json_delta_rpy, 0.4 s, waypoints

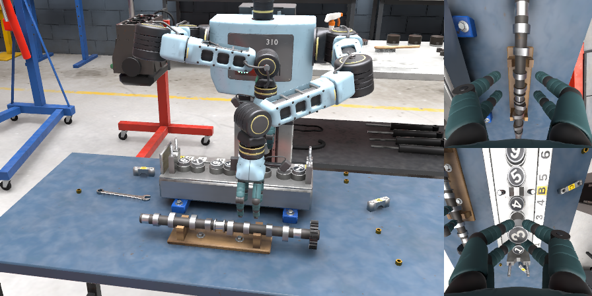R 336 39 991, -1 -1 -100, -100 1 1, 11, tips 19 -13 129, 19 14 130, -19 13 130, -19 -12 130. L 542 29 915, 0 -1 -100, 100 0 0, 54, tips 19 35 131, 19 -35 131, -19 -35 131, -19 36 131. Base. Camera 1534 145 1516, -90 -17 -41, -18 98 -1

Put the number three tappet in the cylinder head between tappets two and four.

{"right": {"position": {"x": 0.8, "y": 4.9, "z": -29.5}, "rotation": {"roll": 0.6, "pitch": -0.3, "yaw": 0.5}, "grip": 0.00, "thumb": {"thumb_x": -0.8, "thumb_y": 8.6, "thumb_z": -3.7}, "index": {"index_x": 0.0, "index_y": -13.5, "index_z": -5.8}, "middle": {"middle_x": 0.0, "middle_y": -14.7, "middle_z": -6.8}, "ring": {"ring_x": 0.0, "ring_y": 13.6, "ring_z": -5.9}}, "left": {"position": {"x": 0.3, "y": -0.2, "z": 0.3}, "thumb": {"thumb_x": 0.0, "thumb_y": 0.2, "thumb_z": 0.0}, "index": {"index_x": 0.0, "index_y": -0.4, "index_z": 0.0}, "middle": {"middle_x": 0.0, "middle_y": 0.3, "middle_z": 0.0}, "ring": {"ring_x": 0.0, "ring_y": 0.0, "ring_z": -0.1}}, "base": {"forward": -0.2, "left": -0.2, "turn_left": 0.0}}
